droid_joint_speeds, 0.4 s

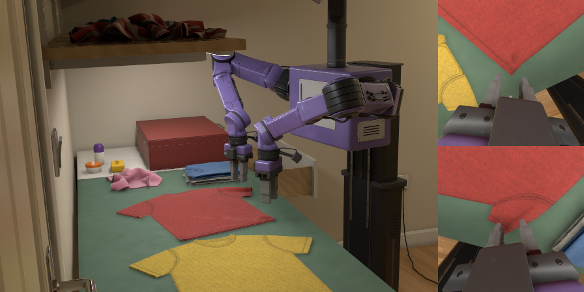R joints 128 55 29 142 -81 -67 76, 312 -212 842, 0 0 -100, 35 -94 0, 33. L joints 103 33 63 124 -70 -79 55, 358 72 856, 0 0 -100, -84 -55 0, 36. Torso joints 735. Base. Camera 1212 1486 1398, -43 -88 -22, -90 44 -4

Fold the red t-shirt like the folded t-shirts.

[-0.01, -0.02, 0.04, -0.01, 0.04, -0.04, -0.68, 0.65, -0.03, 0.03, 0.06, 0.00, 0.03, -0.07, -0.68, 0.65, 0.000, 0.000, 0.000, 0.000]
